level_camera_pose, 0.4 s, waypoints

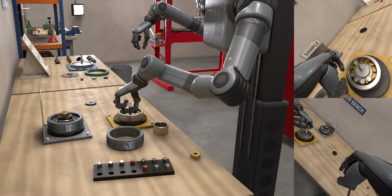R -31 225 1640, 0 100 1, -89 0 -46, 17, tips 17 30 124, 25 63 125, 6 63 125, -13 40 67. L -82 418 1149, 0 100 1, 98 0 -20, 9, tips 17 -28 107, 26 -64 109, 6 -44 74, -13 -40 66. Camera 492, 0 30 95, 100 0 0
R492556660500600501411500454017t500500500i500500500m500500500r500500500 L480605537500600501598500480009t500500500i500500500m500500500r500500500

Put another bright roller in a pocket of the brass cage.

R492556660500600501411500453017t501500500 L475601515500600500595500469010t501501500r500500501
